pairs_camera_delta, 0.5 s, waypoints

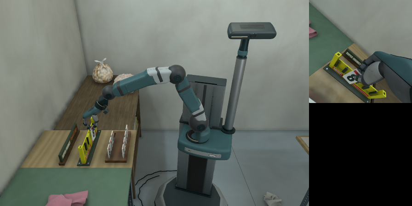R -345 138 1289, 1 88 47, -100 1 0, 2, tips 15 38 123, 21 55 124, 5 54 124. Base. Camera 1803, -1 -85 -52

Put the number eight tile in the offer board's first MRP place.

position x=+0 y=+0 z=+0 rotation rx=+0.1 ry=+0.0 rz=+0.0 grip=-1 thumb thumb_x=-1 thumb_y=+8 thumb_z=-3 index index_x=+0 index_y=-5 index_z=-2 middle middle_x=+0 middle_y=-4 middle_z=-2 | base forward=+61 left=+0 turn_left=-0.1
